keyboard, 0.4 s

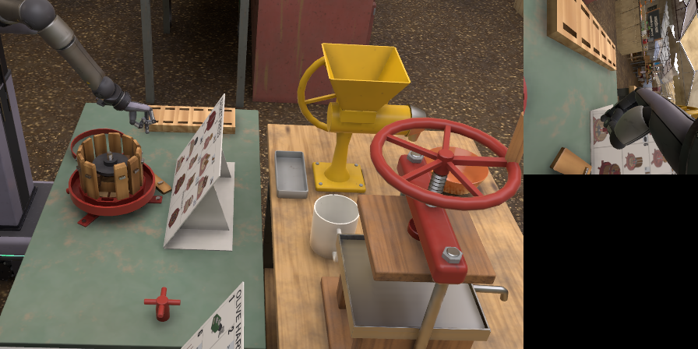R -300 1117 1675, 30 90 -32, 81 -7 58, 0, tips 18 37 68, 15 39 104, 5 37 63, -9 33 56. Base. Camera 1225, 4 60 80, 100 -6 0

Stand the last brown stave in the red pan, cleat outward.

> a3 r5 s31 k8 e2 l2
